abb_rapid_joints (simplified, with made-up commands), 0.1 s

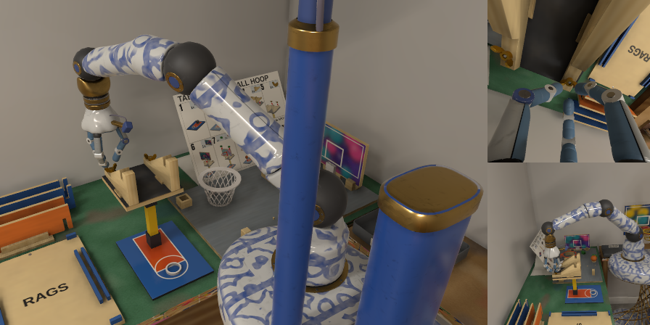R joints -39 44 -22 66 16 73 -69, 570 258 1044, 0 -1 -100, 6 100 -1, 22, tips 0 -19 147, 16 10 146, -17 9 147. Torso joints 584. Base. Camera -461 493 1657, 72 -45 -53, -52 -85 1
MoveAbsJ [-39.1,44.3,-22.2,66.3,15.6,72.5,-68.8], v10, fine, tool0;
g_MoveTo 22.3;
Set_thumb [0.0,-19.5,146.6];
Set_index [16.3,9.9,146.3];
Set_middle [-16.5,9.3,146.5];
Set_torso [583.5];
Set_base [0.0,0.0,0.0];

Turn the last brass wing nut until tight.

MoveAbsJ [-36.8,43.6,-17.0,66.5,12.0,72.0,-95.7], v300, fine, tool0;
g_MoveTo 21.9;
Set_index [15.7,9.9,146.3];
Set_middle [-16.5,9.2,146.6];
Set_torso [584.3];
Set_base [0.2,0.1,0.0];
